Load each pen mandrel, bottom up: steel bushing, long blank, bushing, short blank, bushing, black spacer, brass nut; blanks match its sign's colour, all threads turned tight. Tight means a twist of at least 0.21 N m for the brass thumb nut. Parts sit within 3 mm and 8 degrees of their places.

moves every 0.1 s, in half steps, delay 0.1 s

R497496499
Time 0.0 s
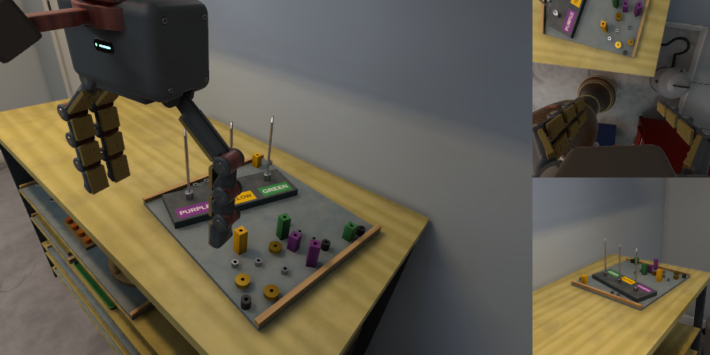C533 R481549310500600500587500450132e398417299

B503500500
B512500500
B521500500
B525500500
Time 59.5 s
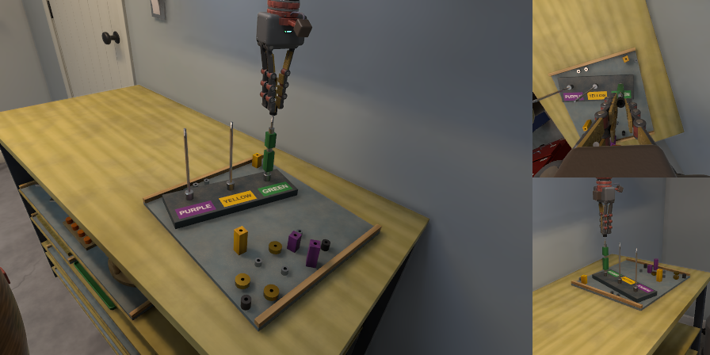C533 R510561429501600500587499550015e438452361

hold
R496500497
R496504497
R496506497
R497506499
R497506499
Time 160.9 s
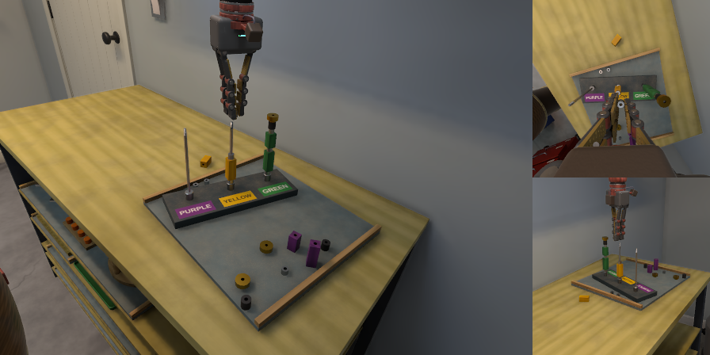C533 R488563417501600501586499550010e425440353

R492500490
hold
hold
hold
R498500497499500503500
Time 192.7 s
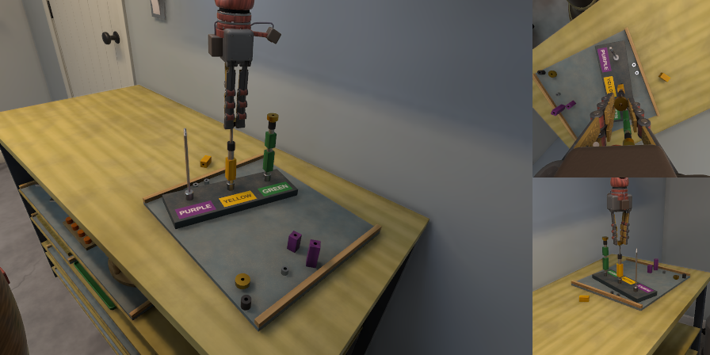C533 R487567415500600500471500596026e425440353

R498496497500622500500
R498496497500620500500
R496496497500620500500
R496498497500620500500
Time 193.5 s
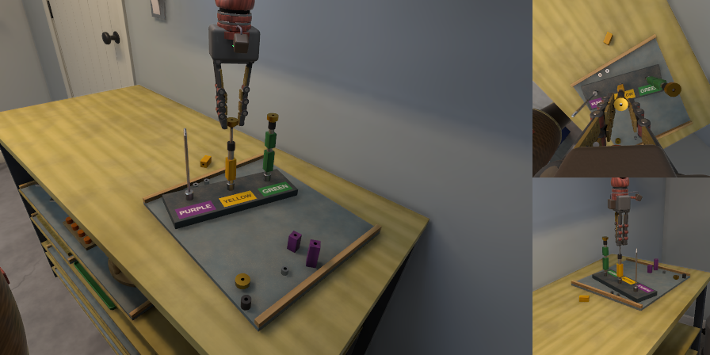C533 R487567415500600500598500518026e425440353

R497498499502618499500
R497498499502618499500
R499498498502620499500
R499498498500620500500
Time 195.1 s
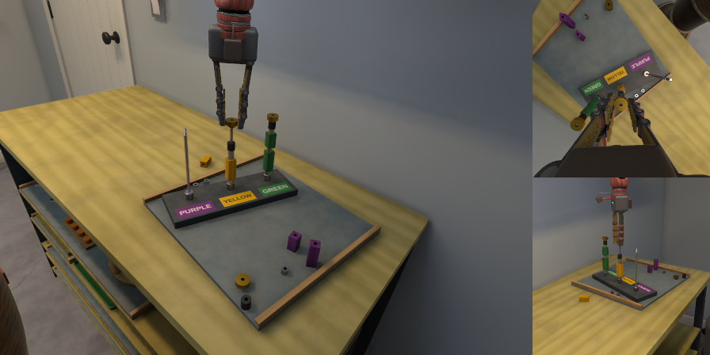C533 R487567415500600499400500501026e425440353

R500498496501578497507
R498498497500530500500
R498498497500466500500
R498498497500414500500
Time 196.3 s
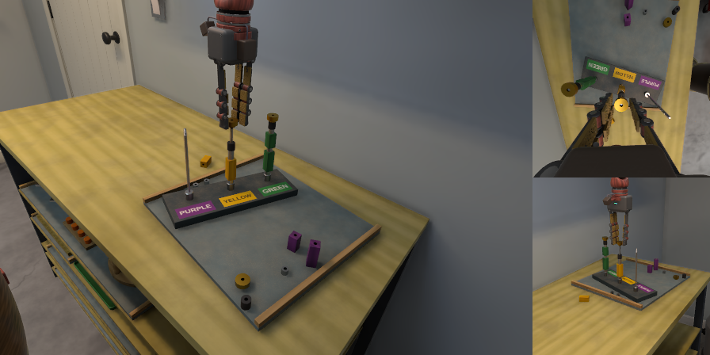C533 R487567415501600499443500418033e425440353

R498496497500380500500
R498496497500380500500
R499498498500382500500
R497498499498382501500
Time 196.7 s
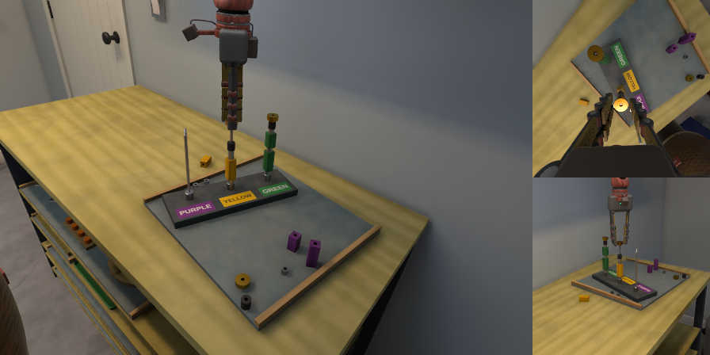C533 R487567415501600500523500403033e425440353

R497496499498380501500
R499496498500380500500
R499496498500380500500
R498496497500380500500
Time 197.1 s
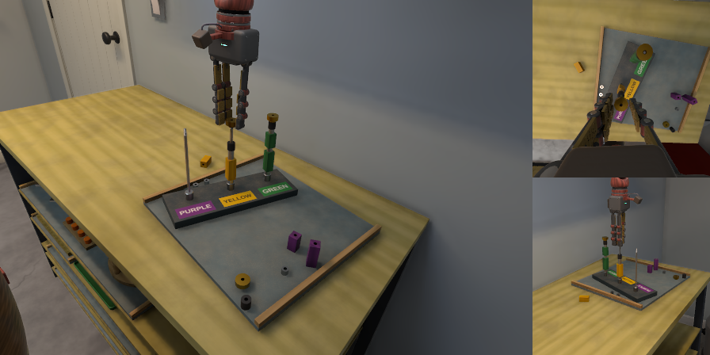C533 R487567415501600500588499452033e425440353

R497496499500380500500
R497498499500382500500
R497498499500382500500
R499496498500380500500
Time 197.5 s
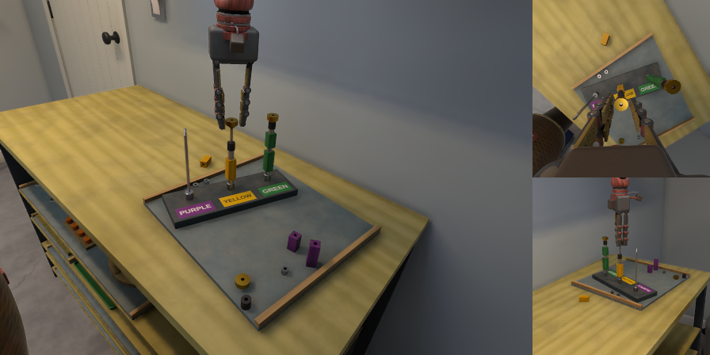C533 R487567415501600500594499533033e425440353

R499496498500380500500
R499496498500380500500
R496496497500380500500
R496496497500380500500
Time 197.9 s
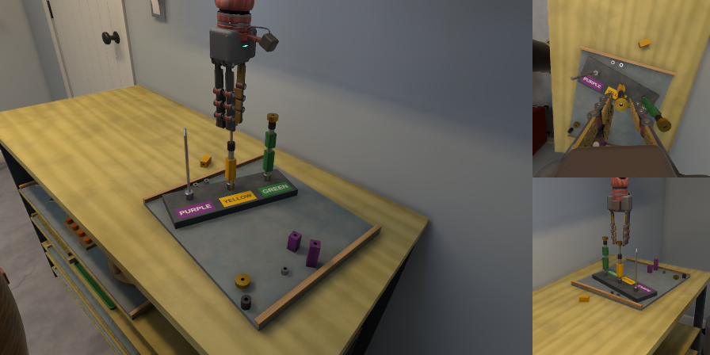C533 R487567415500600500539500592033e425440353

R497496499500382500500
R499498498500388500490
R499498498500422500500
R499498498500462500500
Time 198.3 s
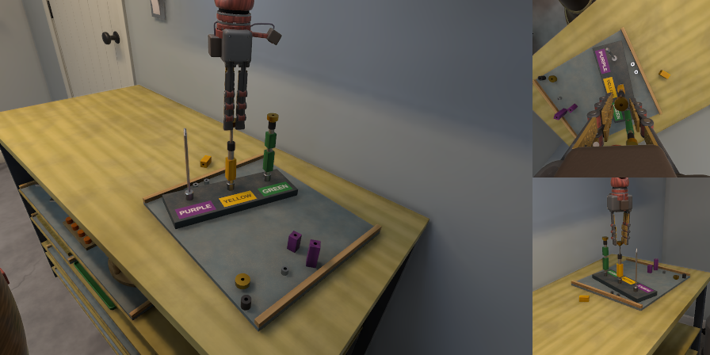C533 R487567415500600500459500591033e425440353

hold
R497496499500498500500
hold
R498496497
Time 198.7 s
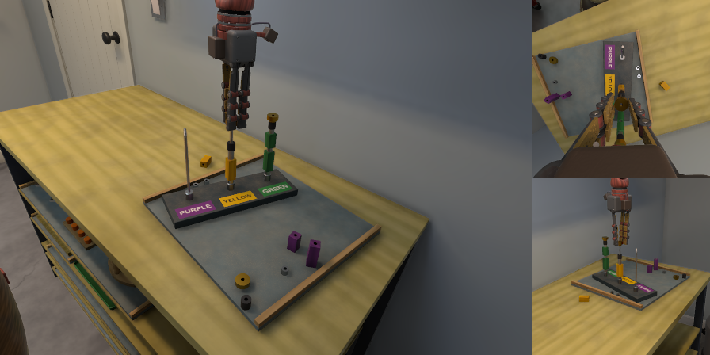C533 R487567415500600500444500583026e425440353

hold
R498496497500500500496
hold
hold
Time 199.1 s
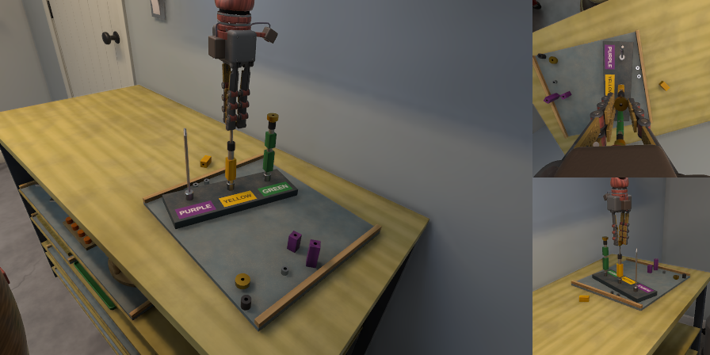C533 R487567415500600500444500583026e425440353

R498496497500546500500
R498496497500592500500
R498496497500618500500
R498496497500620500500
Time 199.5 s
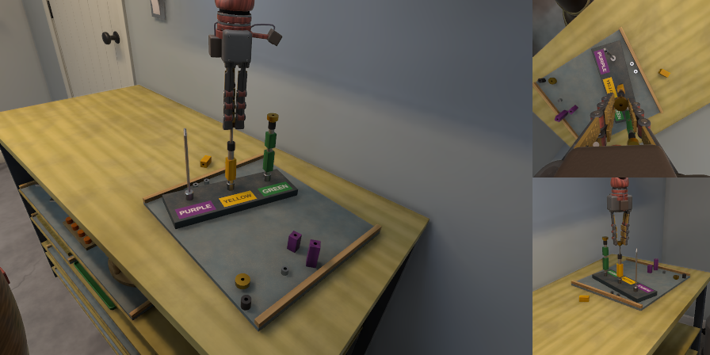C533 R487567415500600500481500598026e425440353

R498496497500622500500
R498496497500620500500
R498496497500620500500
R496496497500620500500
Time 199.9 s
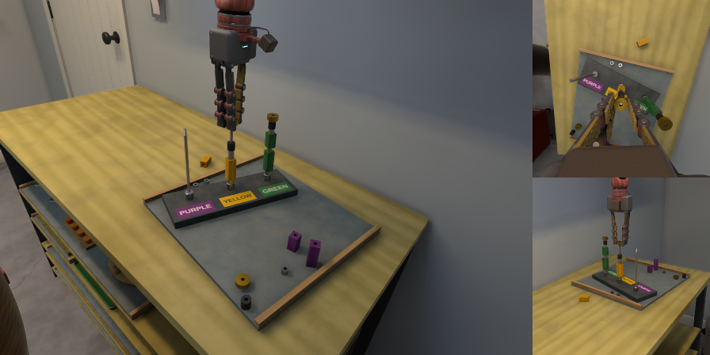C533 R487567415500600500560500580026e425440353

R496496497500620500500
R497496499500620500500
R497496499500620500500
R497496499500620500500
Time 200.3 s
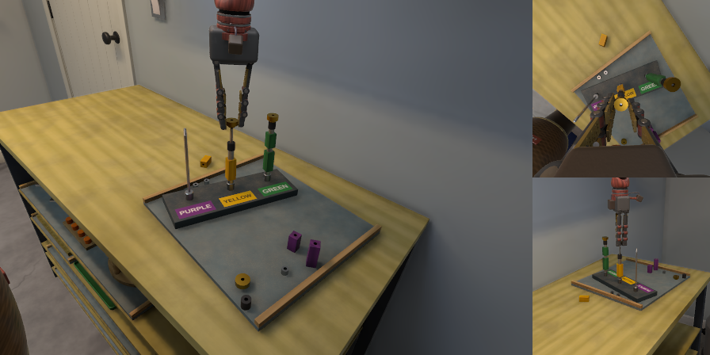C533 R487567415500600500600500508026e425440353

R497496499500618500500
R499496498500618500500
R499496498500620500500
R499496498500620500500
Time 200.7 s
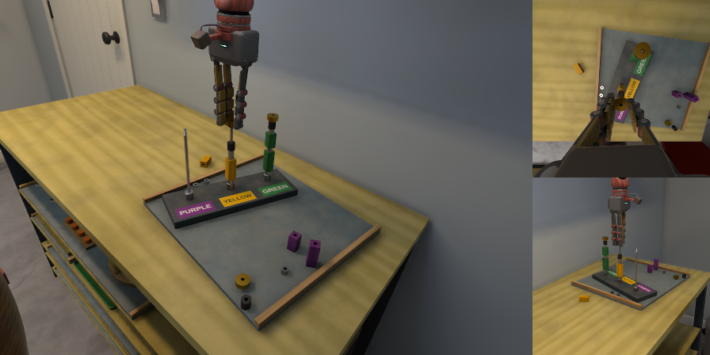C533 R487567415500600500573500432026e425440353

R499496498499620498500
R499496498499620498500
R499496498501620497500
R499496498502620499500
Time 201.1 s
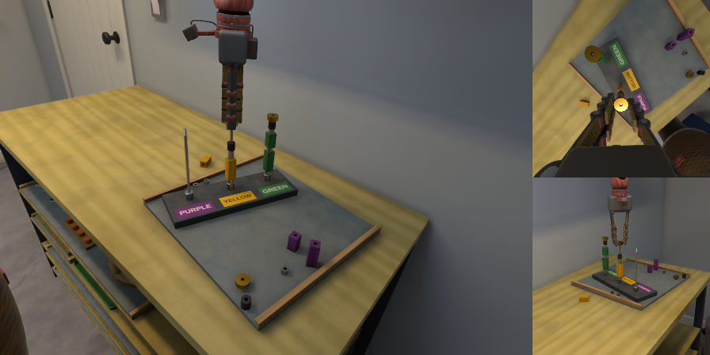C533 R487567415500600499498499400026e425440353

R499496498502620499500
R499496498500620500500
R499496498499620498500
R499496498499620498500
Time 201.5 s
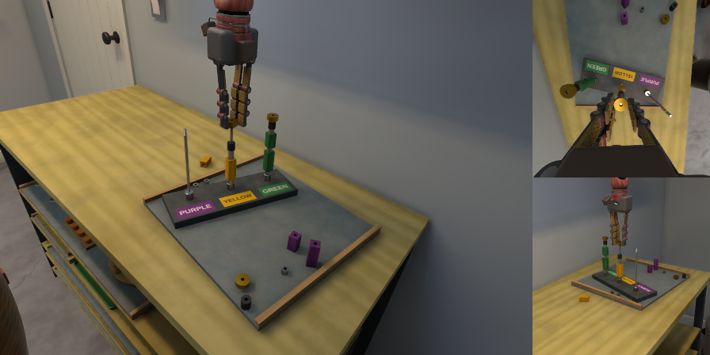C533 R487568415500600499424500435026e425440353

R501496497500618500500
R501496497502618499500
R501496497501620497500
R499496498499614498510
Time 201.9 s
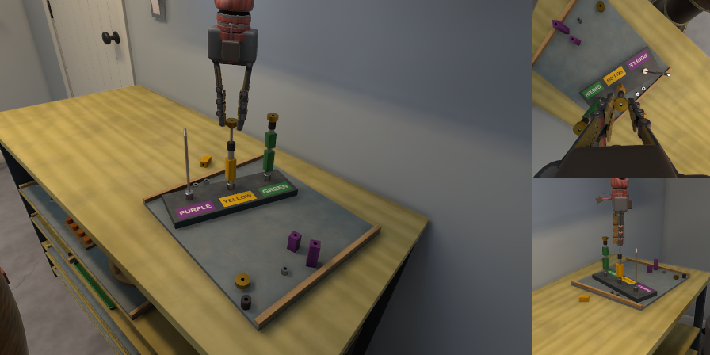C533 R487568415500600500401500512026e425440353

R498496497499578498507
R498496497500530500500
R498496497500466500500
R498496497500414500500
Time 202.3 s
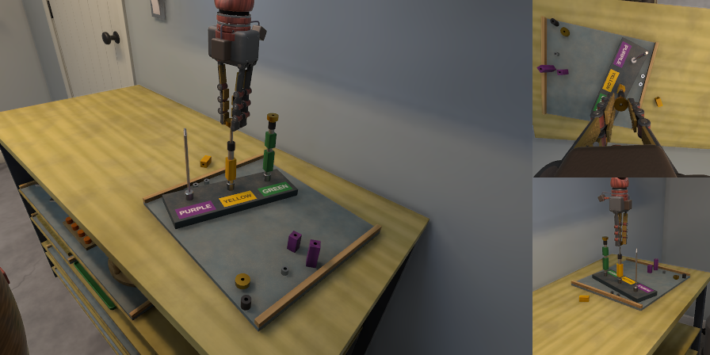C533 R487568415500600500415500552026e425440353

R498496497500384500500
R499496498500380500500
R499498498500380500500
R499498498500380500500
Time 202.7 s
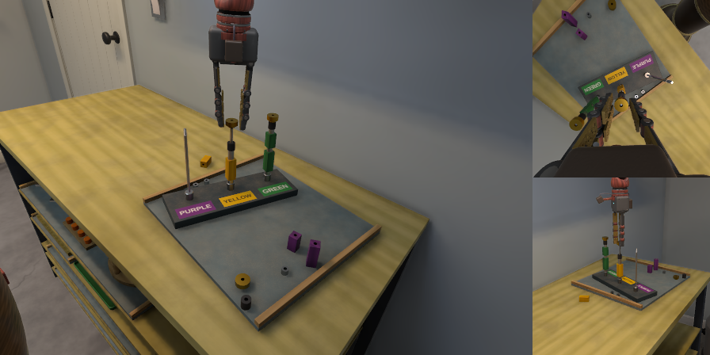C533 R487567415501600500403500478033e425440353

R497498499500380500500
R497496499500380500500
R497496499500380500500
R498496497500380500500
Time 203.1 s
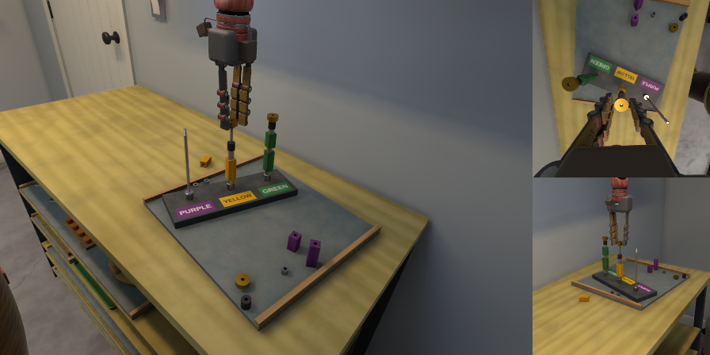C533 R487568415501600500452500412033e425440353

R499496498500382500500
R499496498500382500500
R499496498500380500500
R498498497500380500500
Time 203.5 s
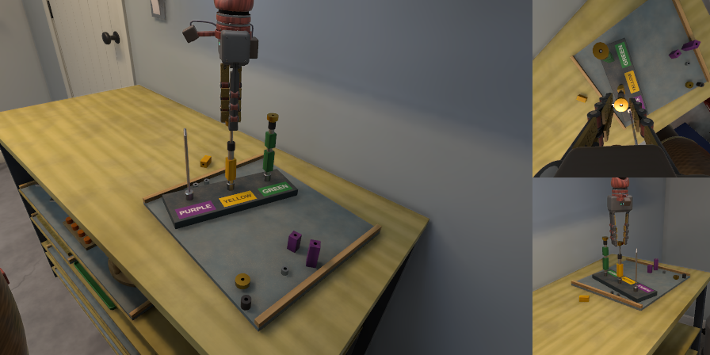C533 R487567415501600500533500405033e425440353

R497496499500380500500
R497496499500380500500
R497496499500380500500
R498498497500382500500
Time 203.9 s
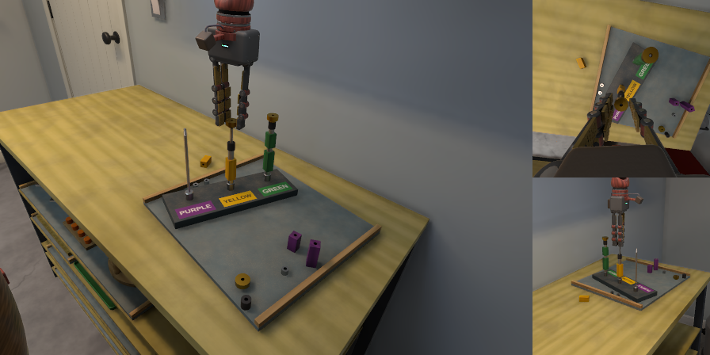C533 R487567415500600500592500461033e425440353

R499498498500382500500
R499496498500380500500
R499496498499380498500
R499496498499380498500
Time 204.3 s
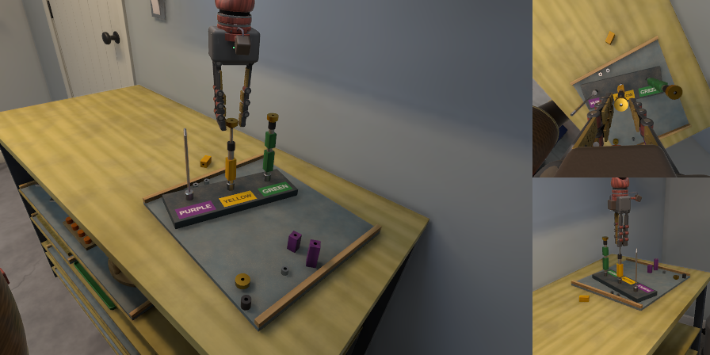C533 R487568415500600500591500543033e425440353

R497496499500380500500
R497496499500380500500
R497496499500382500500
R496498497500382500500
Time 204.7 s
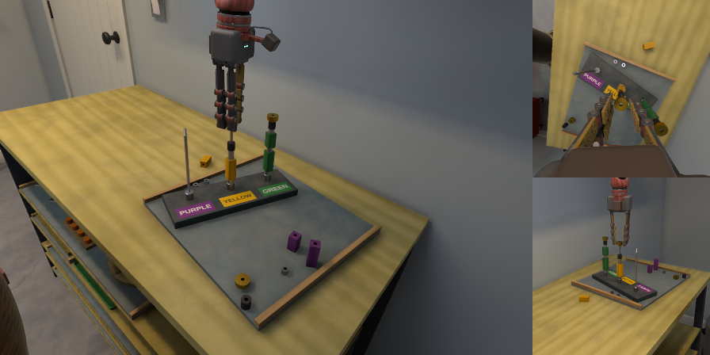C533 R487567415501600500529500596033e425440353

R498498497500380500500
R499498498500386500490
R499496498500422500500
R497496499500462500500
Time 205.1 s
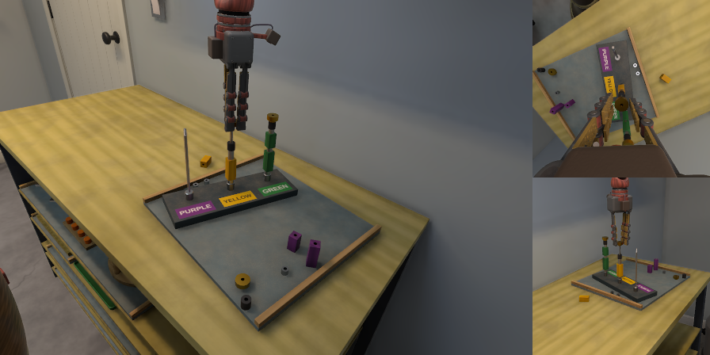C533 R487568415501600500452501588033e425440353

hold
hold
hold
hold
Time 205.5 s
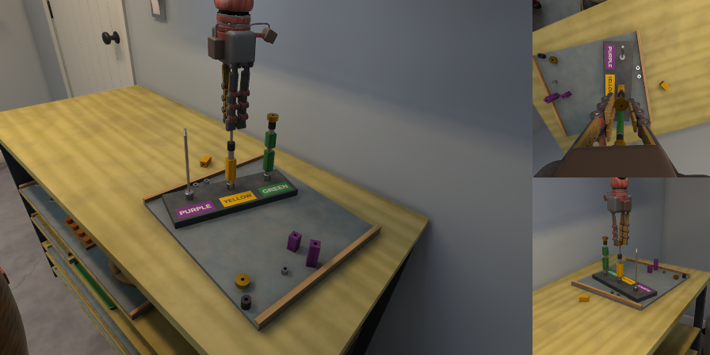C533 R487568415501600500444501583026e425440353

hold
R498496497500546500500
R498496497500592500500
R498496497500618500500
R498496497500620500500
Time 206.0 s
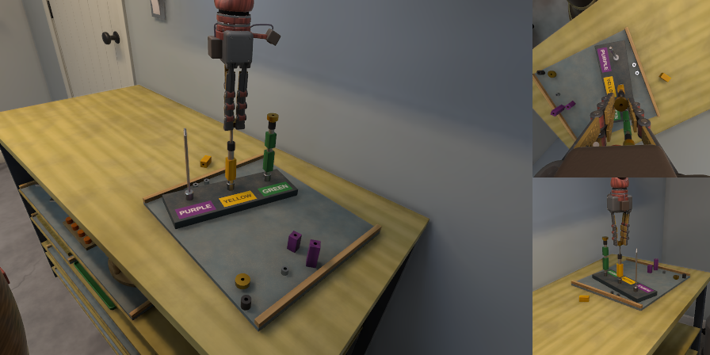C533 R487568415500600500471501596026e425440353

R498496497500620500500
R498496497500620500500
R498496497500620500500
R498496497500620500500
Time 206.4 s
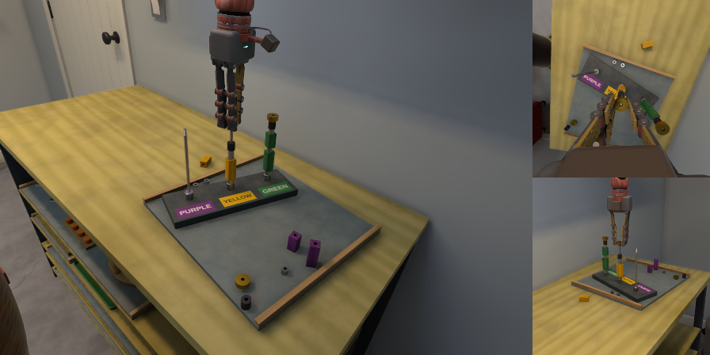C533 R487568415500600500552500585026e425440353

R498496497500620500500
R499496498500620500500
R499496498499620498500
R499496498499618498500
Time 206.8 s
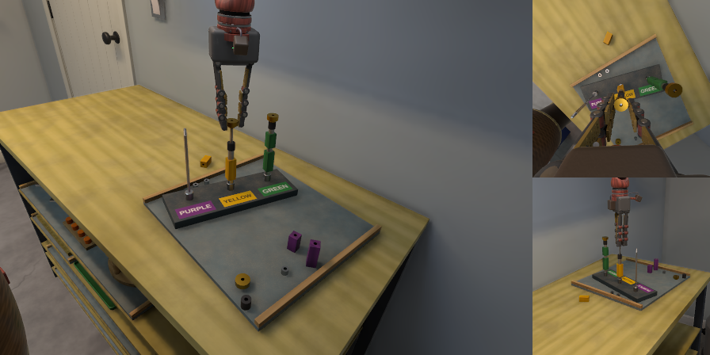C533 R487568415500600500598500518026e425440353

R499496498500618500500
R499496498502620499500
R499496498501620497500
R499496498501620497500
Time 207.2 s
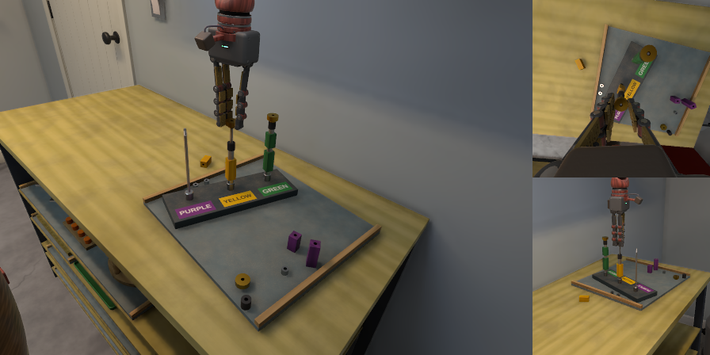C533 R487568415500600500580500440026e425440353

R499496498500620500500
R499496498500620500500
R499496498500620500500
R499496498501620497500
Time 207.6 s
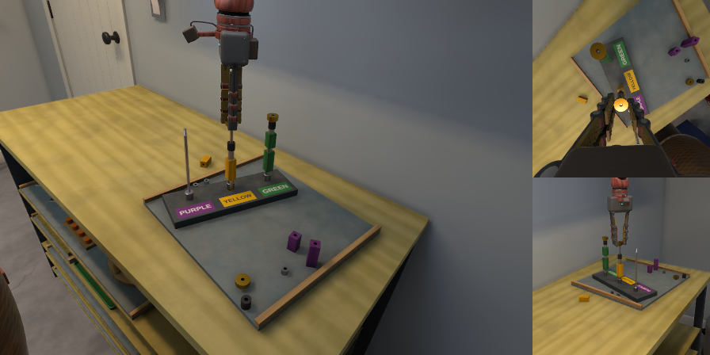C533 R487568415500600500508500400026e425441353

R499496498499620498500
R499496498500618500500
R499496498502618499500
R499496498502620499500
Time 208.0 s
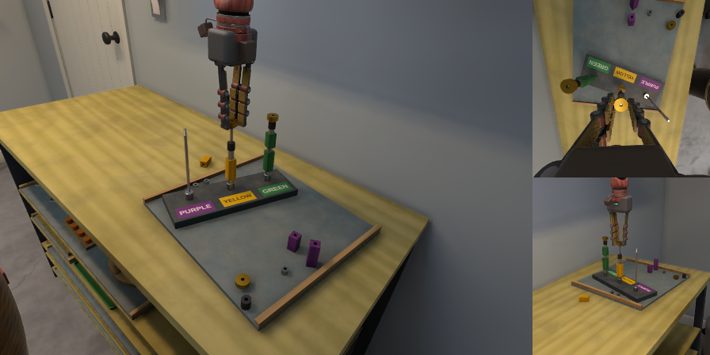C533 R487568415500600499425500434026e425441353

R499496498499620498500
R499496498499620498500
R499496498499620498500
R499496498502614499510
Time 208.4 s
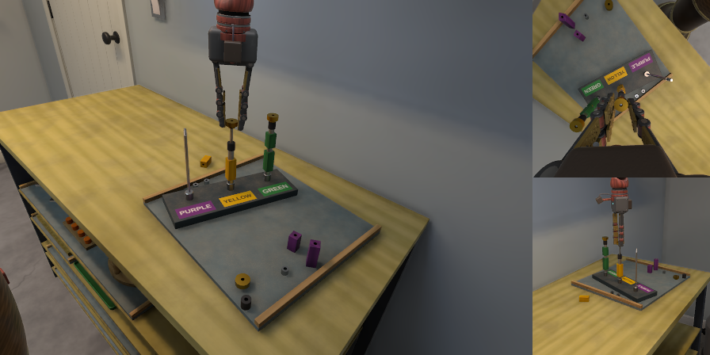C533 R487568415500600499400500502026e425441353

R499496498502578499507
R499496498500530500500
R499496498499466498500
R499498498500414500500
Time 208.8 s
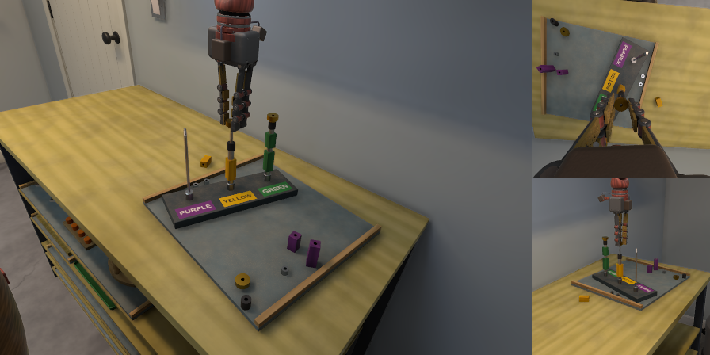C533 R487568415500600500416500554029e425441353

R496498497500386500500
R498496497500382500500
R498496497500382500500
R499496498500382500500
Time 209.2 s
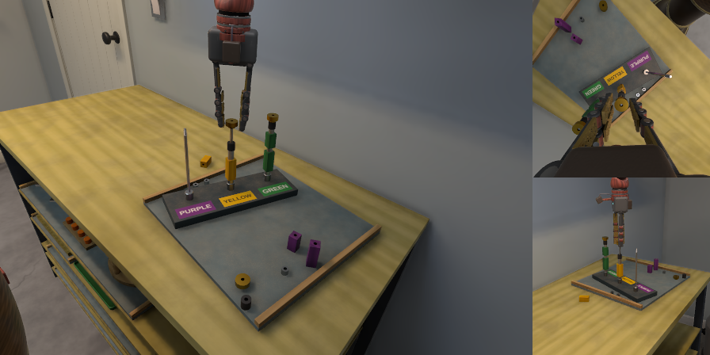C533 R487568415501600499401501488033e425441353

R497498499500382500500
R497498499500382500500
R496496497500382500500
R498496497500382500500
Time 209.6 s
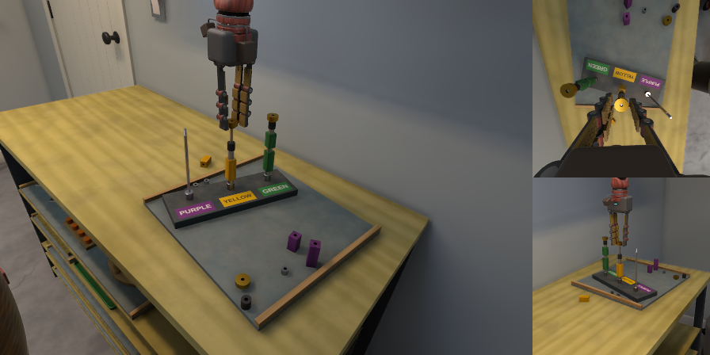C533 R487568415501600500441500419033e425441353

R499496498500382500500
R499498498498382501500
R499496498498382501500
R497496499500382500500
